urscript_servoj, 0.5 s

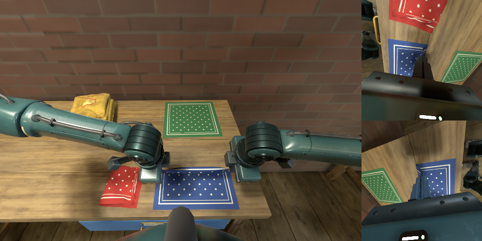R joints 71 50 -88 130 55 -86 -10, 387 -162 918, 30 -1 -95, -95 -1 -30, 2. L joints 88 30 -106 124 61 -79 10, 384 72 917, 30 -1 -95, 95 1 30, 2. Torso joints 427. Base. Head 0 42. Camera 113 0 1362, 74 0 -67, 0 -100 0
servoj([1.2309, 0.8670, -1.5327, 2.2640, 0.9566, -1.4988, -0.1661]) # right
rq_move(251) # right
servoj([1.5382, 0.5180, -1.8525, 2.1565, 1.0641, -1.3717, 0.1681]) # left
rq_move(251) # left
set_torso([0.427])
set_base([0.000, 0.000, 0.0000])
set_head([0.0014, 0.7331])

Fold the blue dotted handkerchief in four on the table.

servoj([1.1226, 0.8909, -1.6336, 2.3747, 0.6952, -1.4868, -0.0346]) # right
rq_move(255) # right
servoj([1.4451, 0.4860, -1.9443, 2.2557, 0.8322, -1.4222, 0.3497]) # left
rq_move(255) # left
set_base([0.000, 0.000, 0.0001])
set_head([0.0014, 0.7358])
